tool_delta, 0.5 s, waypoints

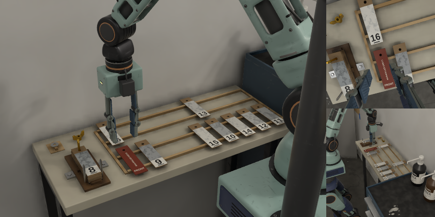R -107 647 967, 0 100 0, 88 0 47, 44. Base. Camera 738, 0 51 86, 100 1 0

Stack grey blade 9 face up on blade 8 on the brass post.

R490564540500500499500 B500500500
